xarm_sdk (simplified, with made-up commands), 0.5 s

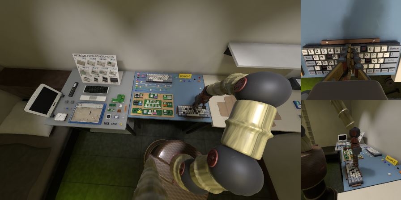R 546 24 54, 0 0 -100, 40 -92 0, 0. Base. Camera 34 221 919, 40 21 -89, 46 -89 0
arm.set_servo_cartesian([545.8, 24.0, 53.8, -180.0, 0.0, 23.7])
arm.set_gripper_position(0)
base.move(0.0, 0.0, 0.0)

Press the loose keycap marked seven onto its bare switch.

arm.set_servo_cartesian([545.5, 24.2, 45.1, -179.9, -0.1, 23.7])
base.move(0.1, 0.0, 0.0)
